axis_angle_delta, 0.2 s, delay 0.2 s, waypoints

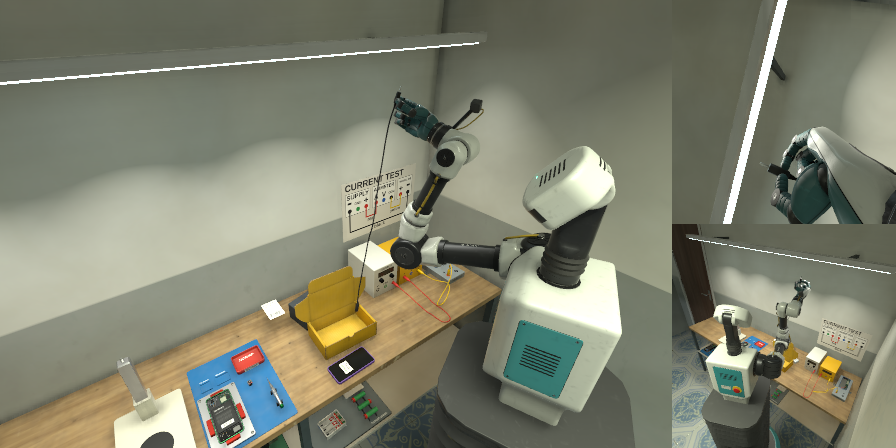R 441 -248 838, 75 46 48, 52 -85 0, 0, tips 19 35 106, 20 55 108, 6 45 62, -10 43 56, -22 42 51. Base. Camera 57 614 999, 49 -72 -50, -84 -54 -4

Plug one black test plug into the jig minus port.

position: -0.1 -0.2 0.0; rotation: -0.84 -0.52 0.15 0.1; gripper: 0.0; thumb: 0.1 0.8 -0.4; index: 0.0 -0.7 -0.4; middle: 0.0 -0.1 0.1; ring: 0.0 0.0 0.0; little: 0.1 -0.1 0.0
base: 0.0 -0.1 0.0
